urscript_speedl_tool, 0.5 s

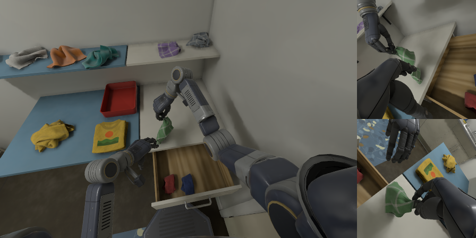R -73 539 437, 5 99 13, -91 10 -41, 0, tips 14 57 118, 21 67 125, 5 39 121, -13 52 122, -28 54 109. L -135 582 244, 9 98 15, -49 18 -85, 96, tips 15 12 123, 21 -102 125, 4 -106 126, -12 -107 121, -28 -103 103. Base. Head -10 52. Camera 1491, 0 79 61, 100 1 0

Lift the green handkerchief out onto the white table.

speedl(in_tool([0.007, -0.061, 0.062, 0.11, -0.01, 0.02]), a=5) # right
rq_move(255) # right
set_thumb([0.000, 0.000, 0.000]) # right
set_index([0.000, 0.000, 0.000]) # right
set_middle([0.000, 0.000, 0.000]) # right
set_ring([0.000, 0.000, 0.000]) # right
set_little([0.000, 0.000, 0.000]) # right
speedl(in_tool([0.000, 0.000, 0.000, 0.00, 0.00, 0.00]), a=5) # left
rq_move(0) # left
set_thumb([0.000, 0.000, 0.000]) # left
set_index([0.000, 0.000, 0.000]) # left
set_middle([0.000, 0.000, 0.000]) # left
set_ring([0.000, 0.000, 0.000]) # left
set_little([0.000, 0.000, 0.000]) # left
set_base([0.000, 0.000, 0.000])
set_head([0.00, 0.00])
